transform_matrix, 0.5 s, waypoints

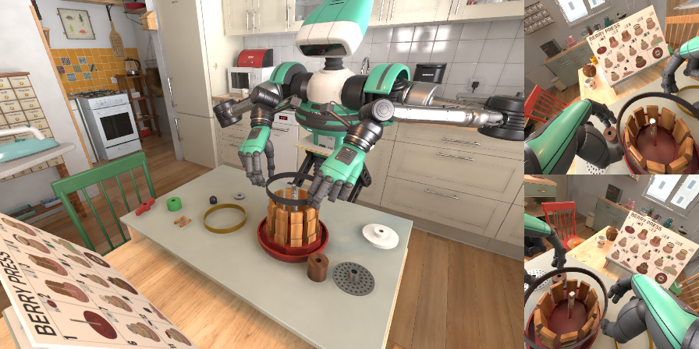R 486 96 287, -7 25 -97, 98 22 -1, 37, tips 13 22 124, 23 75 125, 6 72 125, -9 41 64, -21 40 58. L 465 250 281, 3 -25 -97, -99 -14 1, 40, tips 15 -20 124, 24 -74 125, 6 -75 126, -10 -40 66, -21 -39 60. Base. Camera 902 507 595, -62 -64 -45, -71 71 -3
right matrix: -0.209 0.976 -0.067 0.486 0.944 0.219 0.248 0.096 0.256 -0.011 -0.967 0.287; gripper: 0.037; thumb: 0.013 0.022 0.124; index: 0.023 0.075 0.125; middle: 0.006 0.072 0.125; ring: -0.009 0.041 0.064; little: -0.021 0.040 0.058
left matrix: 0.136 -0.990 0.027 0.465 -0.957 -0.139 -0.254 0.250 0.255 0.008 -0.967 0.281; gripper: 0.040; thumb: 0.015 -0.020 0.124; index: 0.024 -0.074 0.125; middle: 0.006 -0.075 0.126; ring: -0.010 -0.040 0.066; little: -0.021 -0.039 0.060
base: 0.000 0.000 0.000

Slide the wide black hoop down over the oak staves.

right matrix: -0.213 0.975 -0.066 0.485 0.942 0.223 0.253 0.098 0.261 -0.009 -0.965 0.272; gripper: 0.036; thumb: 0.016 0.022 0.124; index: 0.023 0.074 0.125
left matrix: 0.139 -0.990 0.031 0.464 -0.956 -0.142 -0.257 0.248 0.259 0.006 -0.966 0.267; gripper: 0.037; thumb: 0.021 -0.022 0.124; index: 0.023 -0.074 0.125
